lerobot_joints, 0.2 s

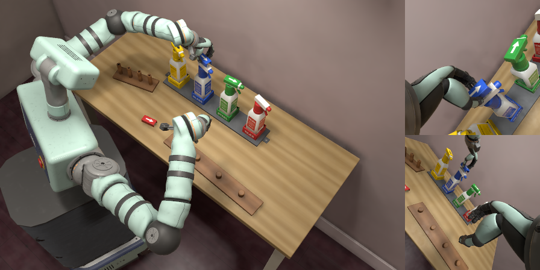R joints 78 101 -31 124 132 -87 48, 429 -259 307, 0 0 -100, 87 50 0, 40, tips 12 13 105, 20 65 106, 6 66 105. L joints 103 38 -58 82 97 -116 107, 624 51 256, 0 0 -100, -99 -14 0, 23, tips 13 -22 104, 19 -57 105, 5 -57 105. Torso joints 180. Base. Camera 97 -831 1385, 27 45 -85, 86 -50 0
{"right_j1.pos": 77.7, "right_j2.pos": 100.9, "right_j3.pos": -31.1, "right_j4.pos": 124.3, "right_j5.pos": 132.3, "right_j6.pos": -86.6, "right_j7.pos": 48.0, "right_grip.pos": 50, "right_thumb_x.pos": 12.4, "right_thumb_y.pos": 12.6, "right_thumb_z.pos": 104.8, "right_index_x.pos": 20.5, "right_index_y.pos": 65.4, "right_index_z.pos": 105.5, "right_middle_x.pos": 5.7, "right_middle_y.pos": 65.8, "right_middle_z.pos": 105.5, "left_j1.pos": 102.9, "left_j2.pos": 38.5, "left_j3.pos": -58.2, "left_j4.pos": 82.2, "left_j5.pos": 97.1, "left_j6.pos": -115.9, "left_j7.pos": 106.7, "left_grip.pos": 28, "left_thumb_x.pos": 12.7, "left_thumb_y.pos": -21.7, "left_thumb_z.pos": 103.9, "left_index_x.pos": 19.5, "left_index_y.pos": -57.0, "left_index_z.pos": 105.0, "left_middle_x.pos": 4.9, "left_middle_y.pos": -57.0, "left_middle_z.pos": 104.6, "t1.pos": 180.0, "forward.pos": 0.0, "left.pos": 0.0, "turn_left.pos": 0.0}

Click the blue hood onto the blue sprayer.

{"right_j1.pos": 77.7, "right_j2.pos": 100.8, "right_j3.pos": -31.1, "right_j4.pos": 124.3, "right_j5.pos": 132.3, "right_j6.pos": -86.6, "right_j7.pos": 48.0, "right_grip.pos": 50, "right_thumb_x.pos": 12.5, "right_thumb_y.pos": 12.4, "right_thumb_z.pos": 104.8, "right_index_x.pos": 20.4, "right_index_y.pos": 65.4, "right_index_z.pos": 105.5, "right_middle_x.pos": 5.7, "right_middle_y.pos": 65.9, "right_middle_z.pos": 105.5, "left_j1.pos": 102.1, "left_j2.pos": 38.8, "left_j3.pos": -58.0, "left_j4.pos": 83.2, "left_j5.pos": 95.9, "left_j6.pos": -115.0, "left_j7.pos": 105.6, "left_grip.pos": 10, "left_thumb_x.pos": 13.1, "left_thumb_y.pos": -31.0, "left_thumb_z.pos": 101.8, "left_index_x.pos": 19.0, "left_index_y.pos": -51.7, "left_index_z.pos": 103.8, "left_middle_x.pos": 4.7, "left_middle_y.pos": -52.3, "left_middle_z.pos": 102.9, "t1.pos": 180.0, "forward.pos": 0.0, "left.pos": 0.0, "turn_left.pos": 0.0}
